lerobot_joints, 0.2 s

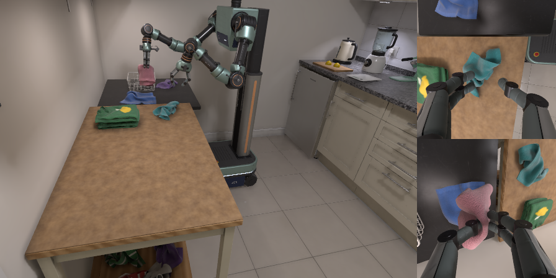R joints 45 -10 73 15 -108 -77, 634 -76 207, 11 37 -92, 0 93 37, 3, tips 0 -11 145, 12 9 146, -12 9 147. L joints 10 20 123 35 -112 17, 469 248 182, 27 -21 -94, -96 0 -27, 40, tips 0 29 145, 12 -28 147, -12 -28 147. Torso joints 741. Base. Camera 701 1662 632, -26 -83 -50, -96 27 5
{"right_j1.pos": 44.5, "right_j2.pos": -9.7, "right_j3.pos": 72.6, "right_j4.pos": 14.7, "right_j5.pos": -107.9, "right_j6.pos": -76.8, "right_grip.pos": 2, "right_thumb_x.pos": 0.0, "right_thumb_y.pos": -11.1, "right_thumb_z.pos": 144.7, "right_index_x.pos": 11.5, "right_index_y.pos": 9.2, "right_index_z.pos": 146.1, "right_middle_x.pos": -11.5, "right_middle_y.pos": 8.9, "right_middle_z.pos": 146.9, "left_j1.pos": 9.9, "left_j2.pos": 19.9, "left_j3.pos": 123.3, "left_j4.pos": 34.6, "left_j5.pos": -112.1, "left_j6.pos": 17.2, "left_grip.pos": 32, "left_thumb_x.pos": 0.0, "left_thumb_y.pos": 29.3, "left_thumb_z.pos": 145.2, "left_index_x.pos": 11.5, "left_index_y.pos": -28.4, "left_index_z.pos": 146.7, "left_middle_x.pos": -11.5, "left_middle_y.pos": -28.0, "left_middle_z.pos": 146.5, "t1.pos": 740.8, "forward.pos": 0.0, "left.pos": 0.0, "turn_left.pos": 0.0}

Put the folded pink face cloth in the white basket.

{"right_j1.pos": 44.5, "right_j2.pos": -9.8, "right_j3.pos": 72.7, "right_j4.pos": 14.7, "right_j5.pos": -107.9, "right_j6.pos": -76.9, "right_grip.pos": 0, "right_thumb_x.pos": 0.0, "right_thumb_y.pos": 14.7, "right_thumb_z.pos": 130.0, "right_index_x.pos": 11.5, "right_index_y.pos": -11.1, "right_index_z.pos": 135.7, "right_middle_x.pos": -11.5, "right_middle_y.pos": -13.9, "right_middle_z.pos": 134.9, "left_j1.pos": 9.9, "left_j2.pos": 20.0, "left_j3.pos": 123.3, "left_j4.pos": 34.7, "left_j5.pos": -112.1, "left_j6.pos": 17.2, "left_grip.pos": 32, "left_thumb_x.pos": 0.0, "left_thumb_y.pos": 29.0, "left_thumb_z.pos": 145.3, "left_index_x.pos": 11.5, "left_index_y.pos": -28.7, "left_index_z.pos": 146.4, "left_middle_x.pos": -11.5, "left_middle_y.pos": -28.9, "left_middle_z.pos": 146.2, "t1.pos": 740.8, "forward.pos": 11.4, "left.pos": -56.7, "turn_left.pos": -0.6}
